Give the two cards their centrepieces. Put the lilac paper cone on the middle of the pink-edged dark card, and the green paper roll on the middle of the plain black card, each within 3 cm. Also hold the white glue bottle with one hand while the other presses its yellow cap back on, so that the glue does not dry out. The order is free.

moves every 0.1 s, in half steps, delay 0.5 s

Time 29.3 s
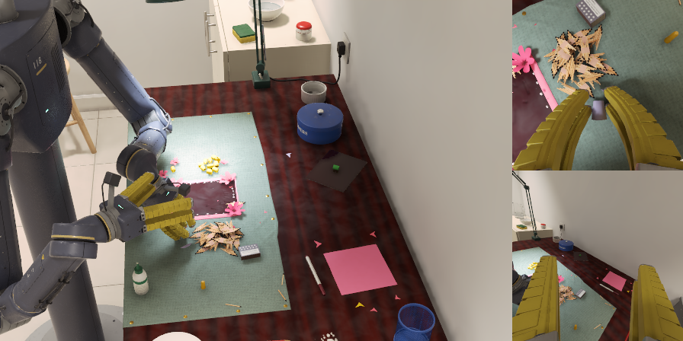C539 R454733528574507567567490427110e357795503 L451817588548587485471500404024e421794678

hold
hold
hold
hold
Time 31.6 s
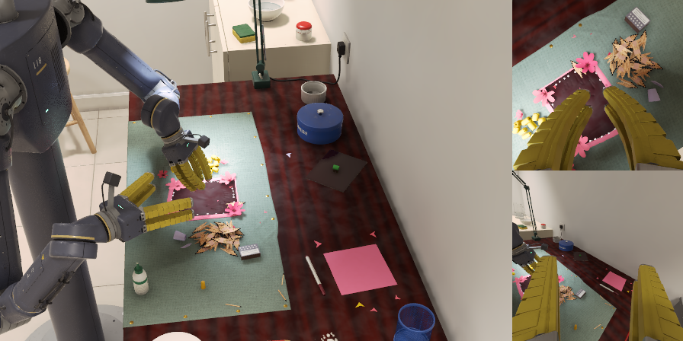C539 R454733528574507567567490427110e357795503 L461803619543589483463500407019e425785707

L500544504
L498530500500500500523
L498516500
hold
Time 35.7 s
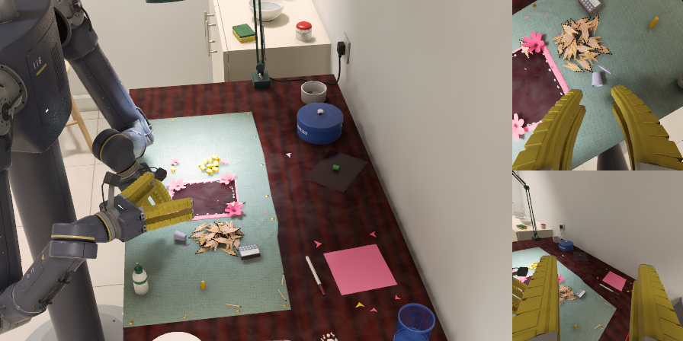C539 R454733528574507567567490427110e357795503 L436809592547587485470500405044e407800675

L529534491
L521530494
L515526495
L508520499
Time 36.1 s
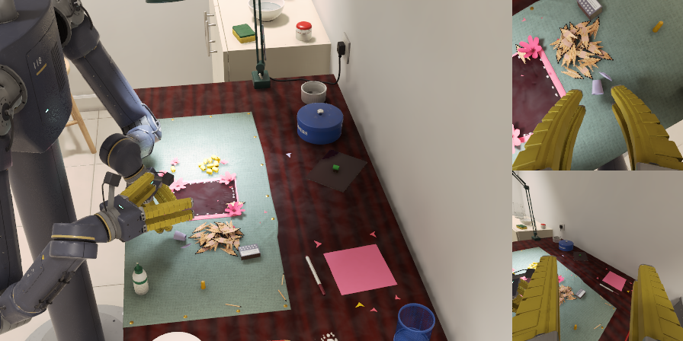C539 R454734528574507567567490427110e357795503 L441811590547587485470500405044e414797677

L504516498
hold
hold
L500500500
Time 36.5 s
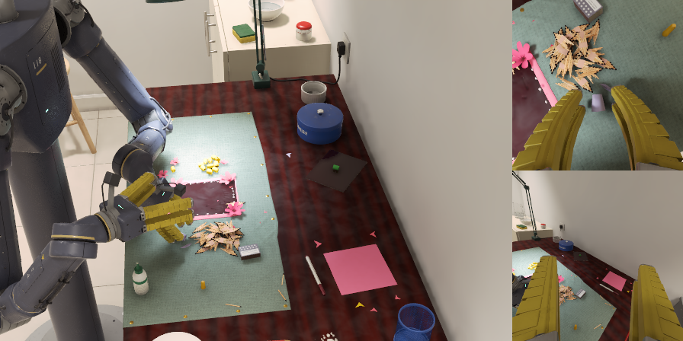C539 R454733528574507567567490427110e357795503 L448819588547587485469501405044e422793679

L500500500500500500472
hold
hold
hold
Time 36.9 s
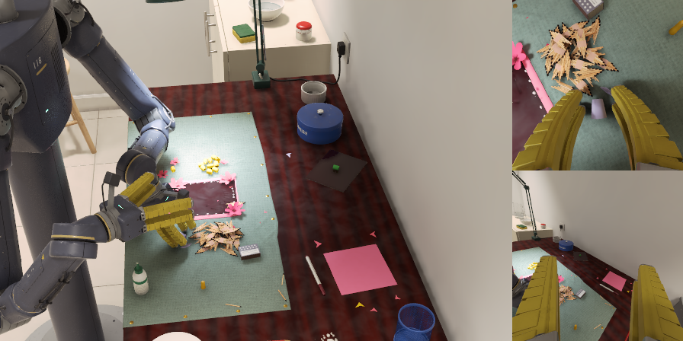C539 R454733528574507567567490427110e357795503 L450823587547587485469500405044e423792680

hold
hold
hold
hold
L500496500500500500494
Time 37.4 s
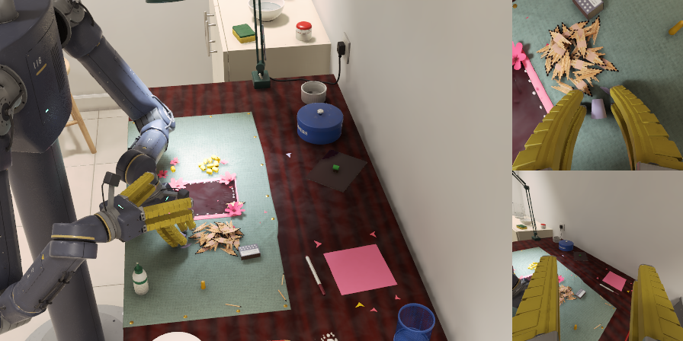C539 R454733528574507567567490427110e357795503 L450823587547587485469500405035e423792680

L500490500
L500478500
L500468500
L500464500
L500464500
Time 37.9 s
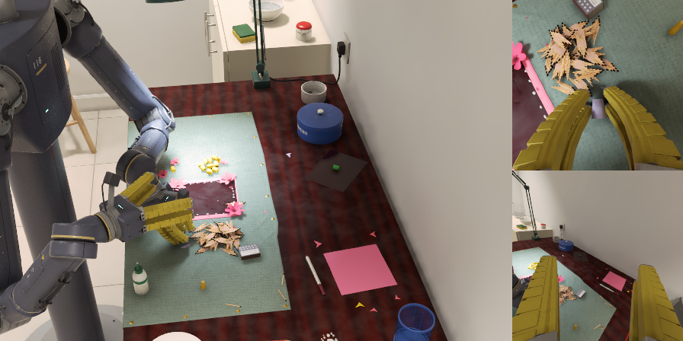C539 R454733528574507567567490427110e357795503 L450823587547587485469500405020e423792680

L500472500
L500486500
hold
hold
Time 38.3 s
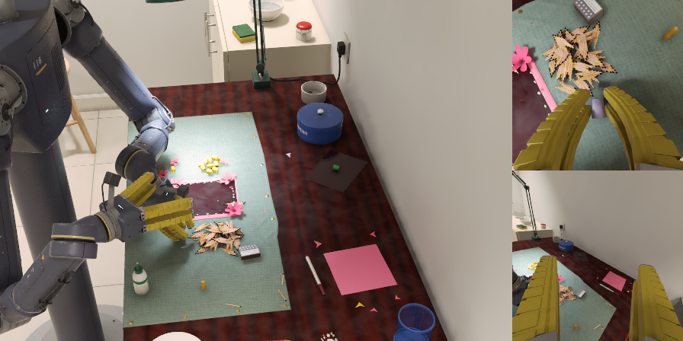C539 R454733528574507567567490427110e357795503 L450819587547587485469500405020e423792679

L508486521500502500500
L517468546500504502500
L525458569502504504500
L530460582502504504500
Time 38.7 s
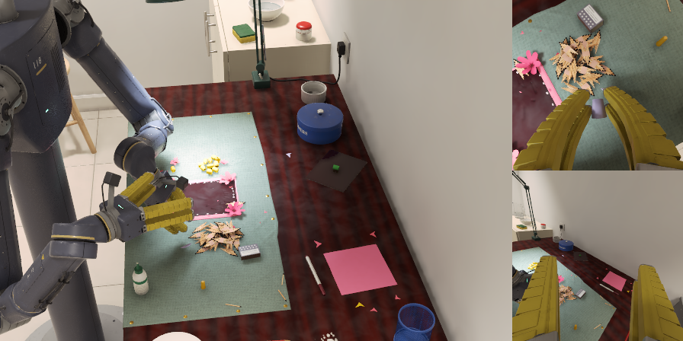C539 R454733528574507567567490427110e357795503 L450813588547587485469500405020e422793677

L533470588502504504500
L535482590502506504500
L531494586502506502500
L530502582502504502500
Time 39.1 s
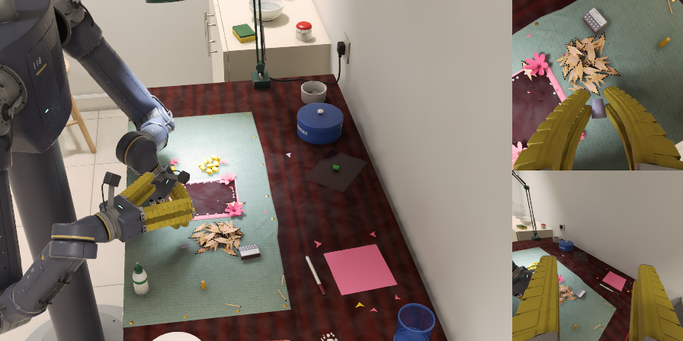C539 R454733528574507567567490427110e357795503 L451809592547587484468500405020e423792681

L525510571502504502500e492472580
L520522556502504504500e483480565
L516544542
L511562529
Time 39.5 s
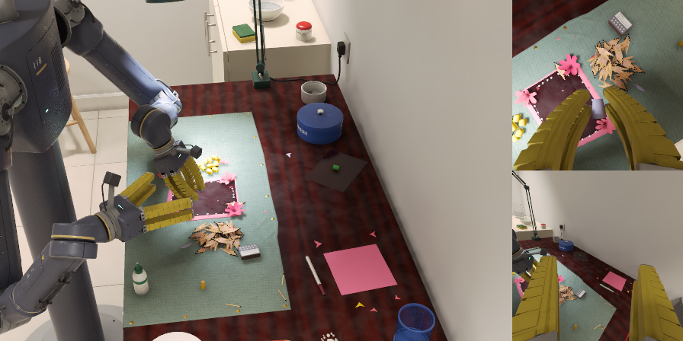C539 R454733528574507567567490427110e357795503 L458803610544588483464500407020e427786698

L504566517
L503560508
L502546502500502500500
L500530500500502500522
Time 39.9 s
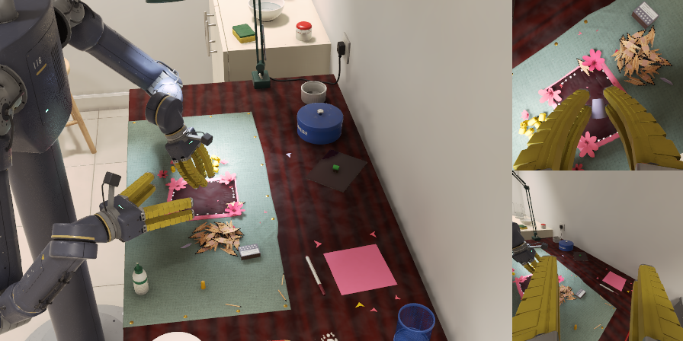C539 R454733528574507567567490427110e357795503 L463804624542589483461500408020e426780716

L498516500
hold
hold
hold
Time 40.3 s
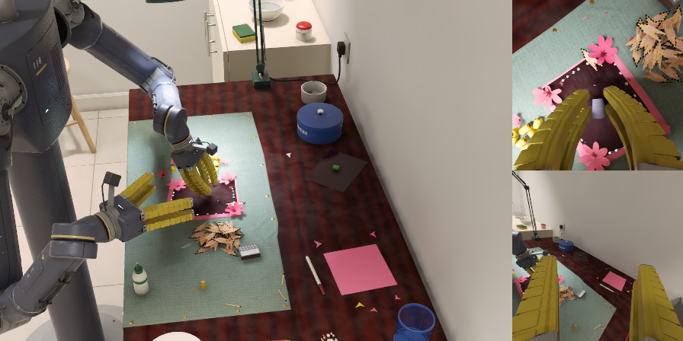C539 R454733528574507567567490427110e357795503 L465816629541590483461500408020e420780722

hold
hold
hold
R488524501500498502460 L500470498
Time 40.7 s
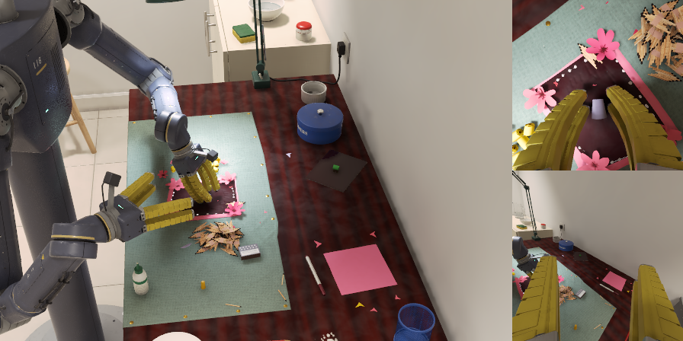C539 R454733528574507567567490427110e357795503 L465822629541590483460500408036e419781722

R474550501500498504460 L499440490500502500500e520496486
R461572504499496506460 L499424472500504498500
R457582504497496506500 L497428453500508498484
R453590503497496508460e412506535 L496444427500514498500
R451592503497494508500e414502535 L492464407498518498500
